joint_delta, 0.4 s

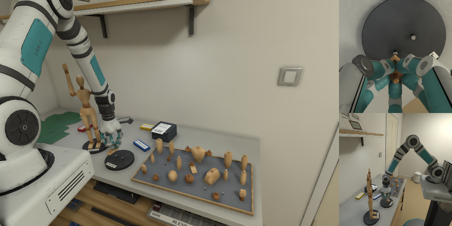R joints -10 40 115 1 25 -147, 518 86 92, 0 0 -100, -92 38 0, 15, tips 0 -15 147, 14 -5 147, 9 13 146, -9 12 147, -14 -5 147. Torso joints 801. Camera -141 -408 600, 88 26 -41, 26 -96 -4

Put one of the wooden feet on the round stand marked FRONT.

R501513499502480497485t500511494i485505491m491487491r510485489l514505492
